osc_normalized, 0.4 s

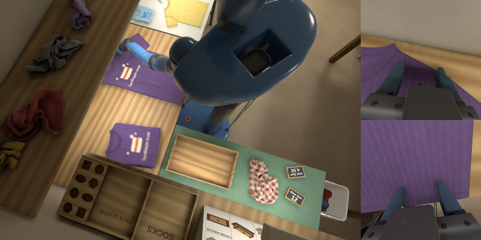R 279 50 21, 5 5 -100, 62 -79 0, 65. L 746 416 27, 56 43 -71, 61 -79 0, 65. Base. Camera -325 513 1398, 22 -15 -96, -56 -83 0

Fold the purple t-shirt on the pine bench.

[-0.009, -0.010, -0.029, 0.000, 0.000, 0.000, -0.38, -0.011, -0.010, -0.024, 0.000, 0.000, 0.000, -0.38, 0.000, 0.000, 0.000]
